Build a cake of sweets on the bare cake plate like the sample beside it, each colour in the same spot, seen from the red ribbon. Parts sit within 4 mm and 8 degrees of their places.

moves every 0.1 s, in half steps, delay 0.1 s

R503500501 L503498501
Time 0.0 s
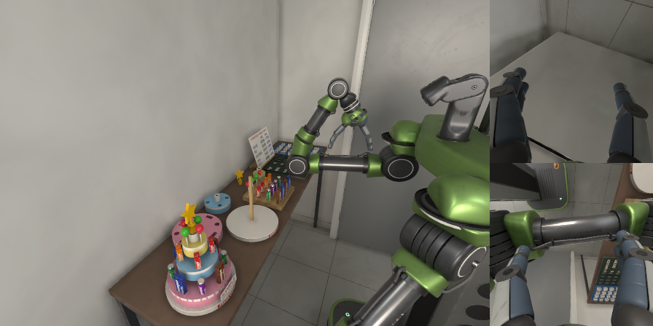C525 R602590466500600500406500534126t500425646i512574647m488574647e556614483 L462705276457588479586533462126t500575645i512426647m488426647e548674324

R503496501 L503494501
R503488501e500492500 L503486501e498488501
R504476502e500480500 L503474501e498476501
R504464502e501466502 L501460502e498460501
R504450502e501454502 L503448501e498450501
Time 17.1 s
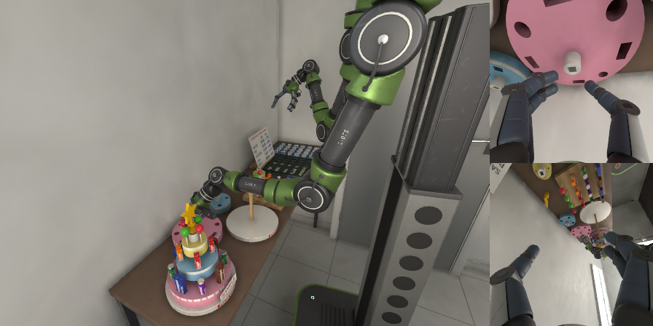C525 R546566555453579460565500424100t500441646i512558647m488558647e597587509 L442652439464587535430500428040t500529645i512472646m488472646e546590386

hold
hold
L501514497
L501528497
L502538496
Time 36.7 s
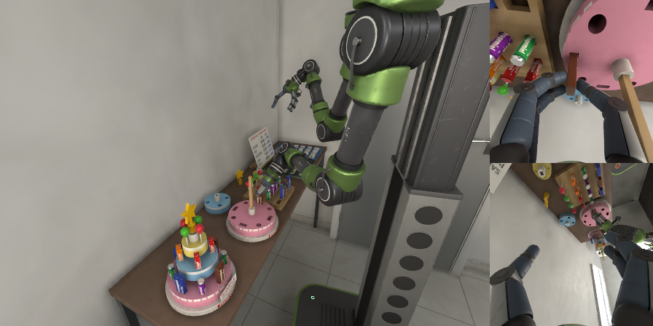C525 R546566555453579460565500424100t500441646i512558647m488558647e597587509 L510648474459587527451504413013t500515645i512484647m488485647e564592391

L503464498t500507500i500494500m500494500
L504456500500502500500i500496500
L505454501497506499500t500505500i500497500
L512462505496514500500
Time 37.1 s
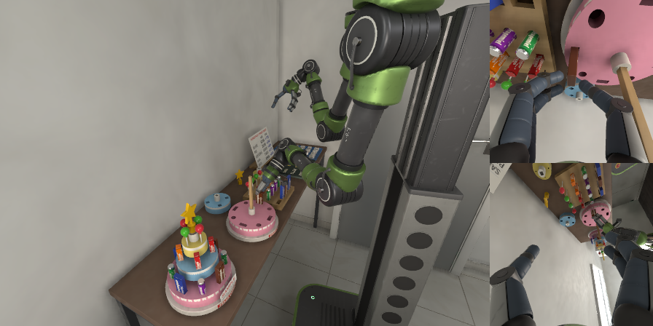C525 R546566555453579460565500424100t500441646i512558647m488558647e597587509 L511642475459587528450504413025t500521645i512479647m488479647e564592391

L518470510495524499500
L525482515492534498500
L530488519490542499500
L531494521490546499500
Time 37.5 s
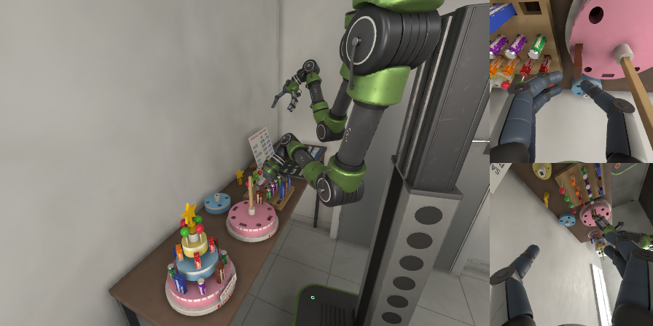C525 R546566555453579460565500424100t500441646i512558647m488558647e597587509 L514638477465589530437501422026t500522645i512479647m488479647e564592390

L532496523490548499500
L532500523487550498500
L532500523487550498500
L532498523487550498500
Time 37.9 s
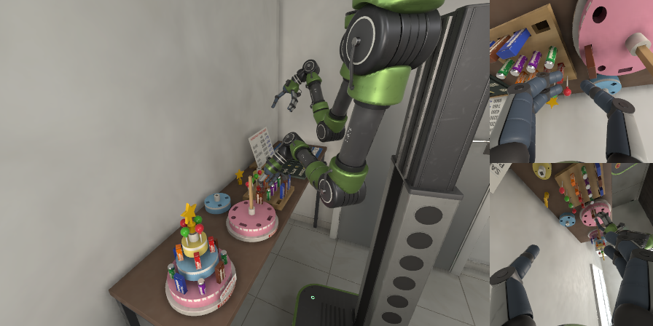C525 R546566554453579460565500424100t500441646i512558647m488558647e597587509 L519638481474591532419497441026t500522645i512479647m488479647e565592389

L531498521490550499500
L531498521490550499500
L531500521489548497500
L531500521489548497500
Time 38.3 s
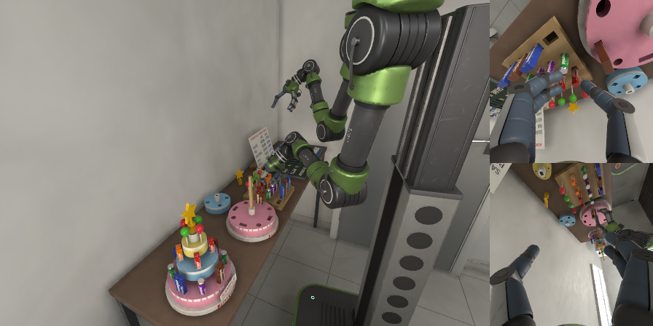C525 R546566554453579460565500424100t500441646i512558647m488558647e597587509 L525638485484594532405495468026t500522645i512479647m488479647e565592388

L531498521489548497500
L532498523489550497500
L530498524490550499500
L530498524490550499500
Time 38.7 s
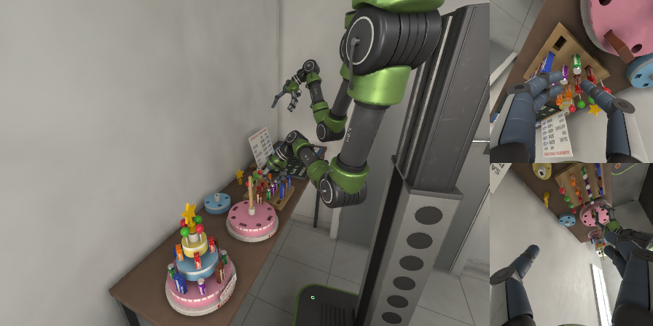C525 R546566555453579460565500424100t500441646i512558647m488558647e597587509 L530638489494596529400495494026t500522645i512479647m488479647e565592389

L532500523490548499500
L532500523489548497500
L534500522489548497500
L533502525489548497500
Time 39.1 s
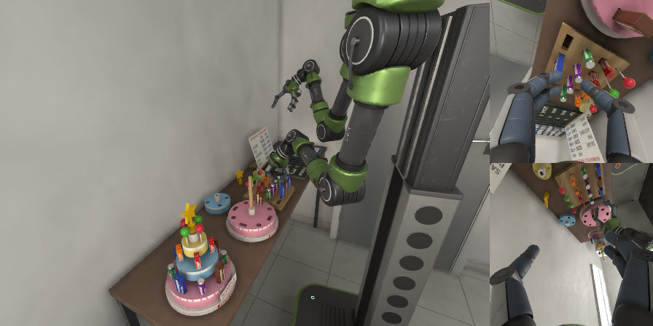C525 R546566555453579460565500424100t500441646i512558647m488558647e597587509 L534639493501597524402497517026t500522645i512479647m488479647e565592391

L533502525489548497500
L529508522490542499500
L525514518492536498500
L518522510495524499500
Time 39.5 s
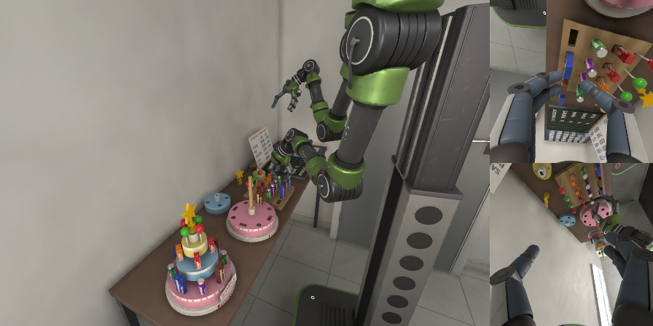C525 R546566555453579460565500424100t500441646i512558647m488558647e597587509 L539640497507598517409500542026t500522645i512479647m488479647e565591394

L510526506497514499500
L507522500
hold
hold
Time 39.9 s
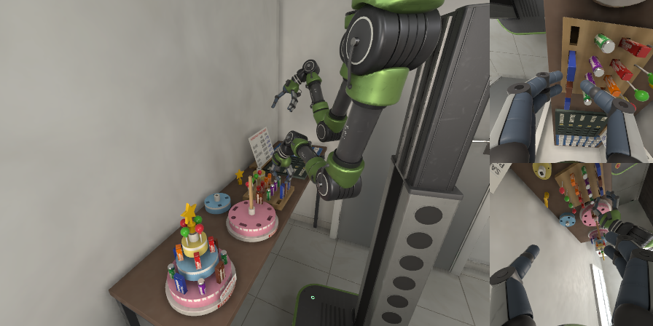C525 R546566555453579460565500424100t500441646i512558647m488558647e597587509 L540644497508598515411500546026t500522645i512479647m488479647e565591395

L501500497
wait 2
L501514497500502500500
L501528497
L501538497
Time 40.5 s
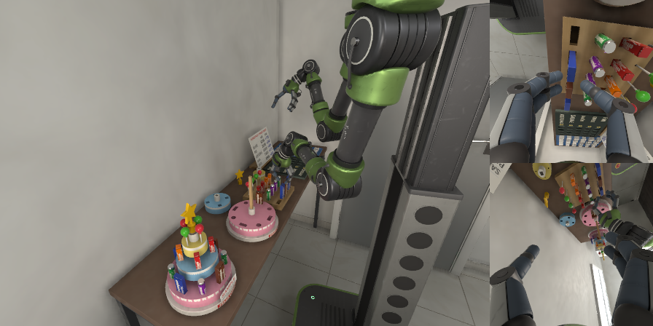C525 R546566555453579460565500424100t500441646i512558647m488558647e597587509 L540645497508598515411500546026t500522645i512479647m488479647e565591395

L501540497
L501536497
L501530497
L501518497
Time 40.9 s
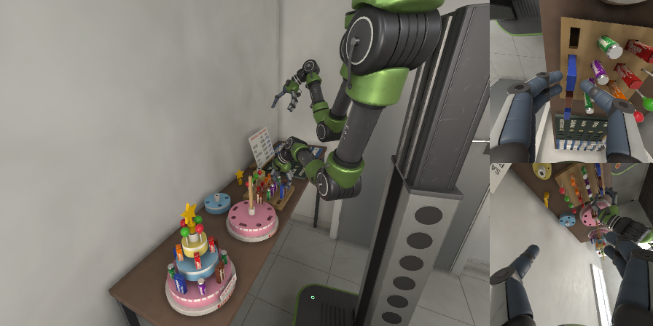C525 R546566555453579460565500424100t500441646i512558647m488558647e597587509 L540651497508599515412500547026t500522645i512479647m488479647e565591395

L501510497
hold
hold
hold
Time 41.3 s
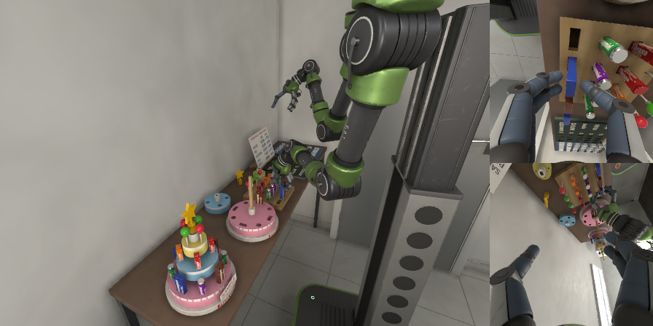C525 R546566555453579460565500424100t500441646i512558647m488558647e597587509 L540653497508598515412500547026t500522645i512479647m488479647e565591395

Lt500496500i500504500m500504500
Lt500495500i500505500m500505500
Li500505500m500505500
Lt500495500i500505500m500505500
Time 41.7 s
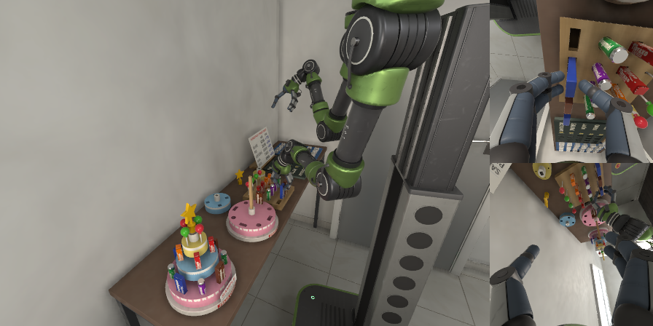C525 R546566555453579460565500424100t500441646i512558647m488558647e597587509 L540653497508598515412500547018t500518645i512483647m488483647e565591395

Lt500495500i500505500m500505500
Lt500495500i500505500m500505500
Lt500495500i500505500m500505500
Lt500498499i500502499m500502499
L501498497t500494497i500504498m500504498
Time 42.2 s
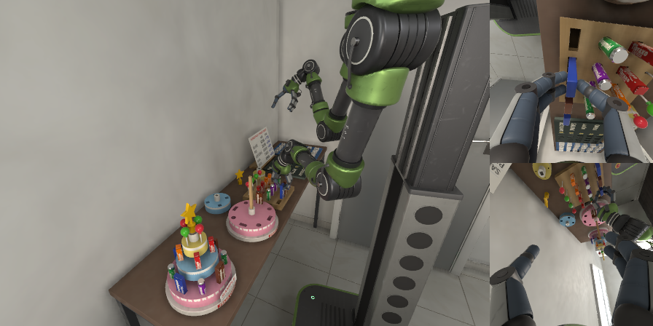C525 R546566555453579460565500424100t500441646i512558647m488558647e597587509 L540653497508598515412500547011t500515646i512487647m488487647e565591395

Lt500491496i500507497m500507497
L501494497t500490496m500507497
L501480497i500508497m500508497
L501462497
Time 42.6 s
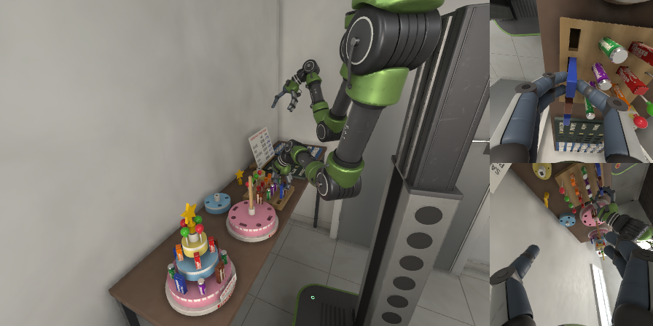C525 R546566555453579460565500424100t500441646i512558647m488558647e597587509 L540653497508598515412500547009t500513645i512487647m488487647e565591395

L501442497
L498428497
L485408495
L467394492
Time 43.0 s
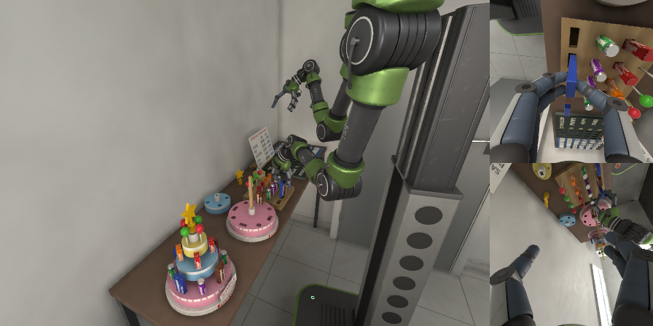C525 R546566555453579460565500424100t500441646i512558647m488558647e597587509 L540644497508598515412500547009t500513645i512487647m488487647e565591395

L437396488
L410412481
L382442474
L365468469500498500500
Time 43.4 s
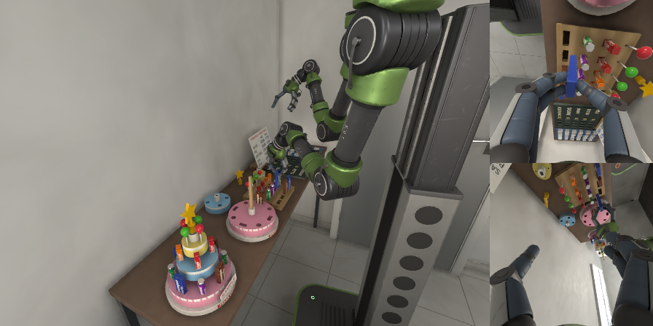C525 R546566555453579460565500424100t500441646i512558647m488558647e597587509 L530629496508598515412500547009t500513645i512487647m488487647e561590396

L358486456
L359494442
L366498426501498502500
L373498412501498502500
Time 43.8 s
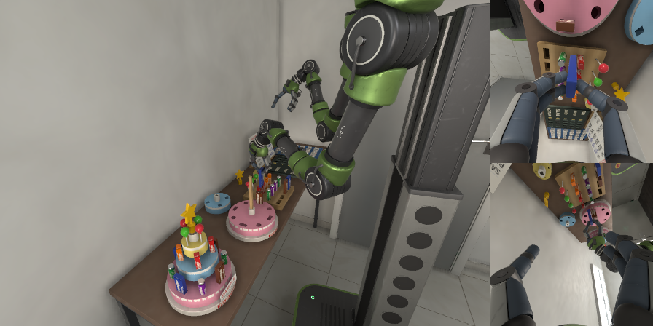C525 R546566555453579460565500424100t500441646i512558647m488558647e597587509 L508627489509598515411501546009t500513645i512487647m488487647e556590396

L382504400
L391510395501498502500
L408530404
L426546418
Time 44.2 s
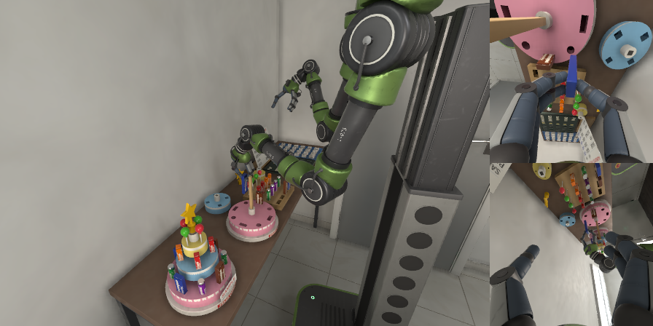C525 R546566554453579460565500424100t500441646i512558647m488558647e597587509 L489628474508598516411500545009t500513645i512487647m488487647e553591390

L453556444
L473554467
L489538486
hold
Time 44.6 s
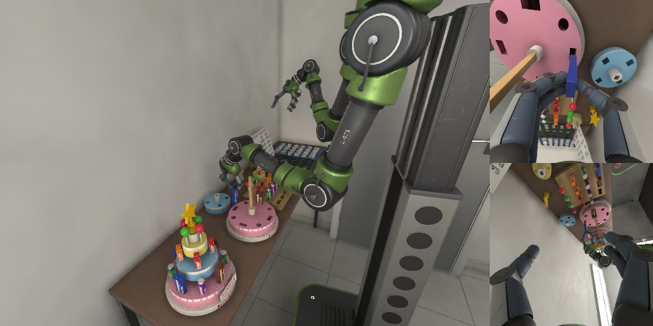C525 R546566554453579460565500424100t500441646i512558647m488558647e597587509 L481636466508598516411500545009t500513645i512487647m488487647e553591387

L502508496500498500500
hold
L501498497
L501498497
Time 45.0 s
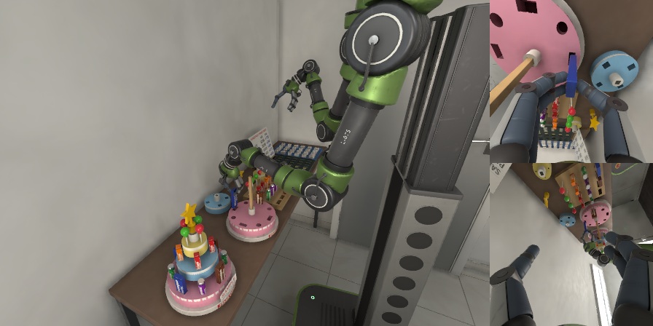C525 R546566555453579460565500424100t500441646i512558647m488558647e597587509 L481638466508598516410500544009t500513645i512487647m488487647e553591387

hold
L501502497497502499500
L501506497496502498500
L501510497
L502516499
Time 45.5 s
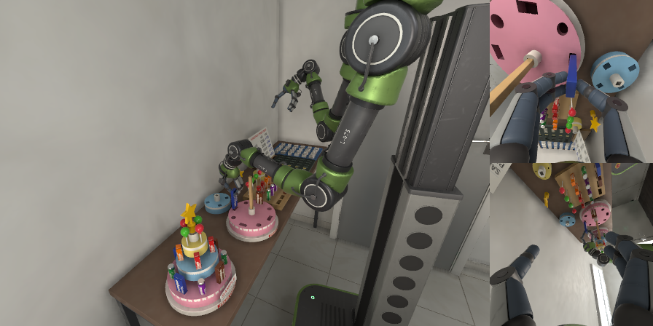C525 R546566555453579460565500424100t500441646i512558647m488558647e597587509 L481639466509599514411502545009t500513645i512487647m488487647e552591388

L501520497
L502522499
L501526497
L501532497498500501500
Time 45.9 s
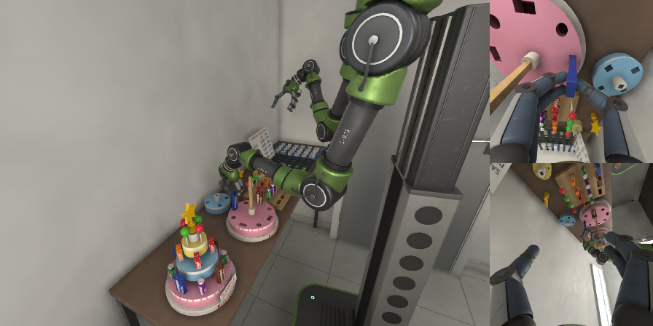C525 R546566555453579460565500424100t500441646i512558647m488558647e597587509 L481642466509599514411502545009t500513645i512487647m488487647e552591388

L501534497
L502532499
L502522499
hold
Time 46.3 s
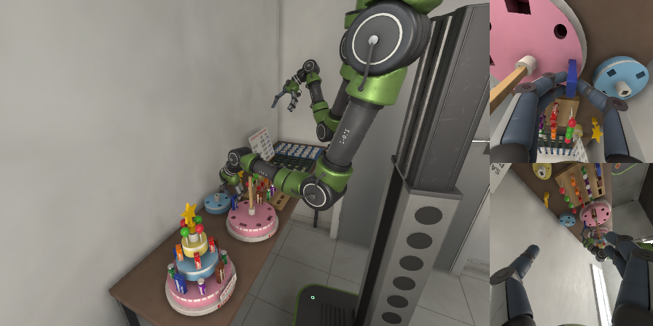C525 R546566555453579460565500424100t500441646i512558647m488558647e597587509 L481647466509599513411502545009t500513645i512487647m488487647e552591388

hold
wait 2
L501498497t500496499i500504499m500504499
L501496497t500500501i500501500m500501500
Lt500502500i500498500m500498500
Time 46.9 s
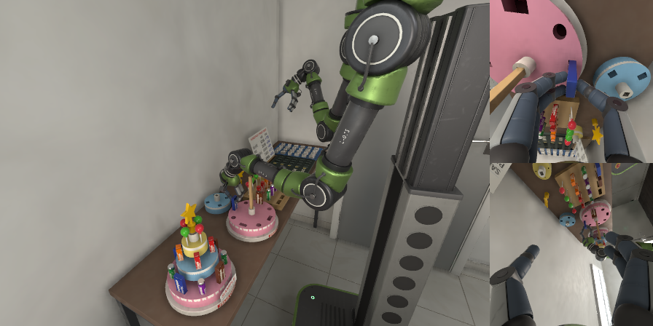C525 R546566555453579460565500424100t500441646i512558647m488558647e597587509 L481648466509599513411502545011t500514646i512487647m488487647e552591388

L501492497t500502500i500497500m500497500
L502478496t500503499i500496500m500496500
L503464498t500506500i500493500m500493500
L507456503502500499500t500506500
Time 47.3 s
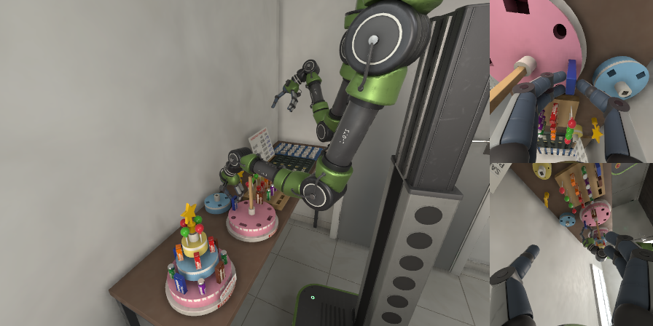C525 R546566555453579460565500424100t500441646i512558647m488558647e597587509 L481645466509599513411502545018t500518645i512482647m488482647e552591388

L512456512
L529464534505500497500
L550472556510502497500
L570482582513502495500
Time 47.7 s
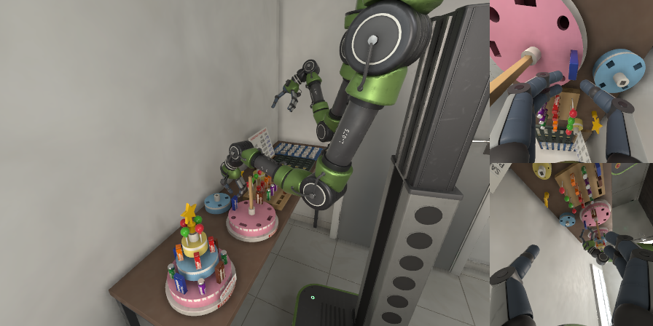C525 R546566554453579460565500424100t500441646i512558647m488558647e597587509 L485639470510598515411502545027t500522646i512478647m488478647e553591389

L583488597515502494500
L593494605515500494500
L601498607516500493500
L607500602516500493500
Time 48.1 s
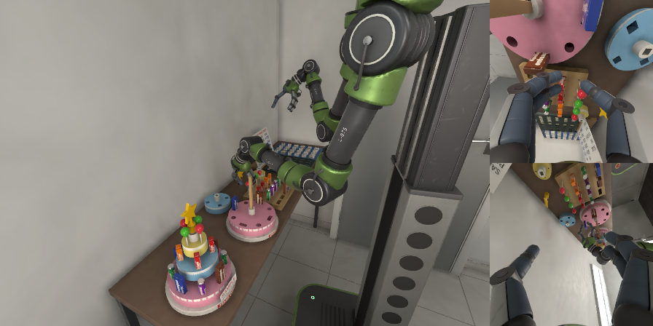C525 R546566555453579460565500424100t500441646i512558647m488558647e597587509 L498638486513597523411501546027t500522646i512478647m488478647e554590393

L612500599518502492500
L619502587516502493500
L625502582518502492500
L631502571516502493500
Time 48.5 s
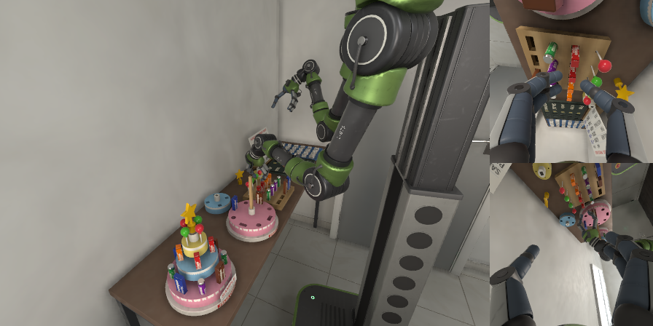C525 R546566555453579460565500424100t500441646i512558647m488558647e597587509 L516639501517594531411501547027t500522646i512478647m488478647e557590397

L634502565518500492500
L637502558516500493500
L637506554516500493500
L624512548515502494500
